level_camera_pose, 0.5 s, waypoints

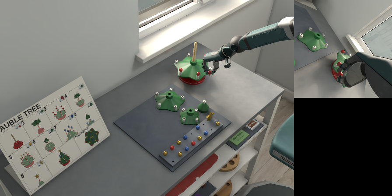R 306 1069 1328, 6 99 10, -84 0 55, 8, tips 15 35 124, 25 59 126, 6 59 125. Camera 1195, 0 68 73, 100 0 0
R577767582506599510416500555008t500500500i500500500m500500500

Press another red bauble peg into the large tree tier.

R581769602508599510424500565000t503519493i497487495m500493497
